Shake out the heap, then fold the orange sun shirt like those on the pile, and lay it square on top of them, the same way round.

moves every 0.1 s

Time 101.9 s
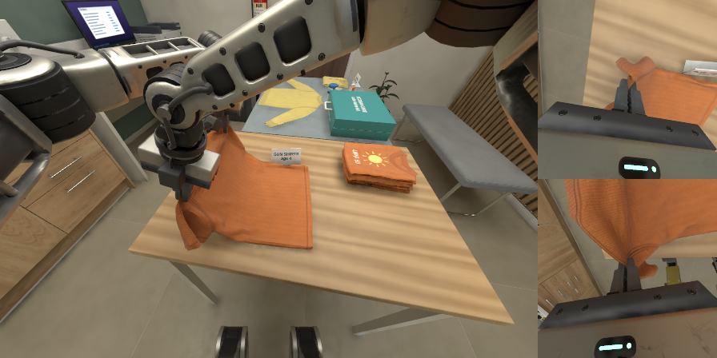C546 R458574309468595505594532486003e541493295 L468573375486596523598517487003e432522306 E500546

R512499506500504500500 L521500505501504500500 B500500516
R510499504500503500500 L519500504500504500500 B500500513
R509500504500503500500 L516499503500503500500 B500500510
R508501504500503500500 L514500502500502500500 B500500507
R507500503 L512500502500502500500
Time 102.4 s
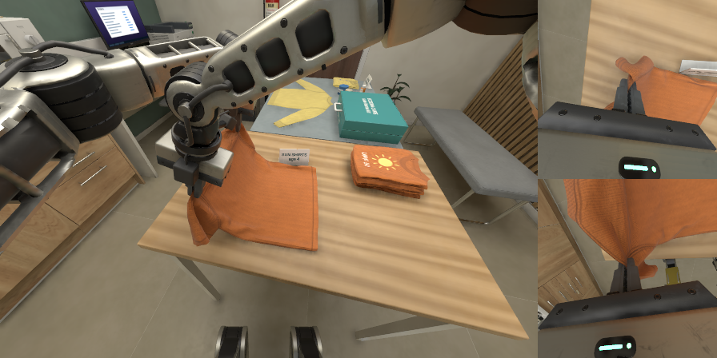C546 R463574312468595507593532480003e545492295 L477574377487596524597517482003e440522307 E500546

R505500502500501500500 L510500502
R504500502500501500500 L507500501501501500500
R503500501 L504500501501501500500
L502500501500501500500
L501500500
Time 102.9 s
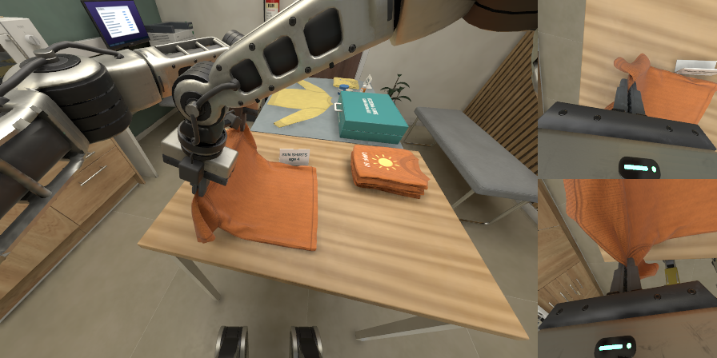C546 R465573312469595507592532479003e546491295 L480573378488596524596517480003e443522307 E500546

hold
hold
hold
hold
L500500500
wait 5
R498502501 L498503501500501501500
R496506502 L496506503500501502500
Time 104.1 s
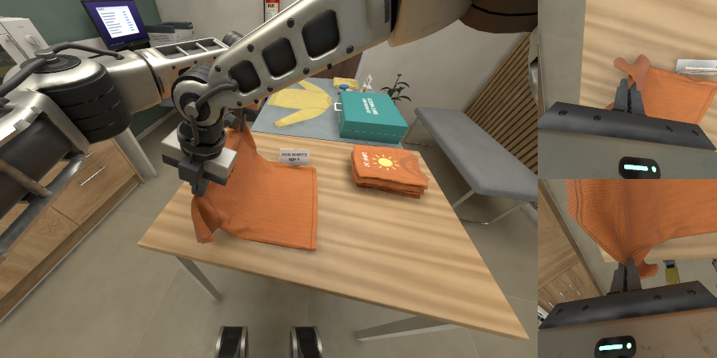C546 R464574312469595507592532479003e546491295 L479574378487596524596518479003e443522307 E500546

R493510503500500499500 L493509504500502504500
R490512504 L490512505501503505500
R489514505499501498500 L488514505501504506500
R488515505 L488515504501504506500
R488516504 L488516503501503506500
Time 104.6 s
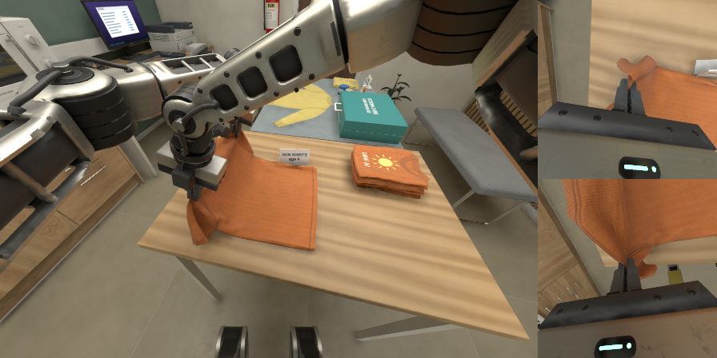C546 R458581315471595506593530478003e539497296 L474581380479594526592528474003e443525307 E500546

R488516504500500499500 L488516502501503505500
R489516504500500498500 L487515500501503504500
R489516504500500498500e486518503 L487515499501503503500
R489515503500500498500e489523505 L488516496500503503500
R489515503e491524505 L487516495500502503500
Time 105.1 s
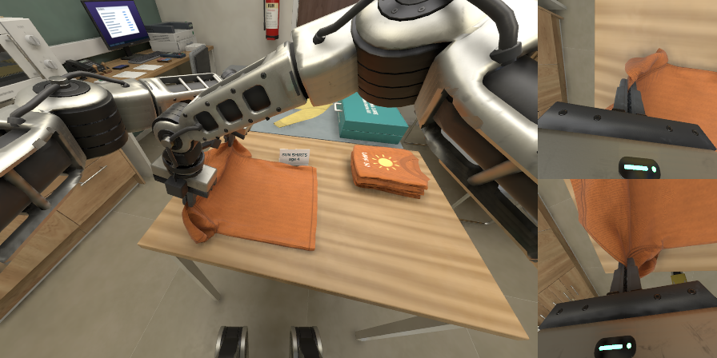C546 R452590317474597506594526478003e532506298 L467590379474592528589534469003e438529307 E500546

R490514503499500499500e492524504 L488514494501502502500
R491513503500500499500e492522503 L488512493501502502500
R493510502500500499500e494518502 L491510493501502502500
R495507501e496514502 L494507495500502502500
R498504501e498507501 L497504498
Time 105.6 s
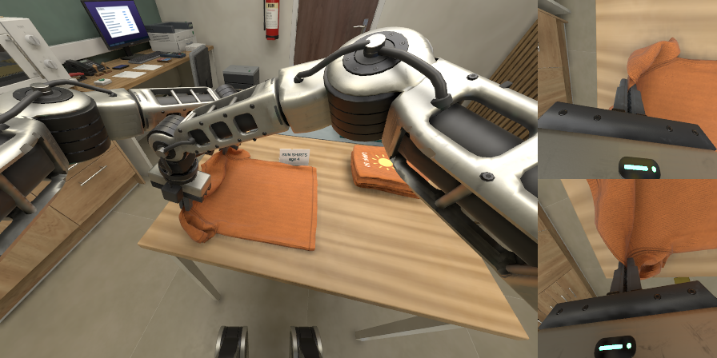C546 R449595318476597505594525478003e528517299 L462595376472591531586538467003e432531306 E500546

hold
hold
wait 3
R498501500 L498502500500499498500
R496504501 L496504501499499497500
R493507502500500501500 L493507502499498495500
